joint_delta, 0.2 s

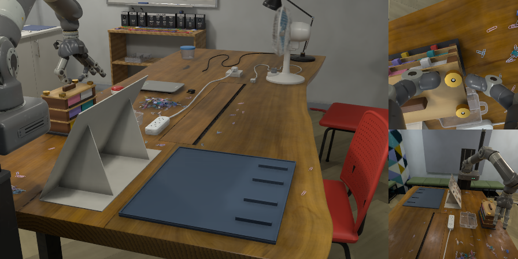R joints -20 58 -4 57 -18 78 13, 746 223 156, 0 0 -100, 95 -32 0, 34, tips 0 -30 158, 30 123 158, 0 27 160, -30 124 158. Torso joints 751. Base. Camera -766 -787 609, 89 30 -35, 32 -95 0

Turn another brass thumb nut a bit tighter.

R500496499499498506498499t500500500i500500500m500500500r500501499 B500500500
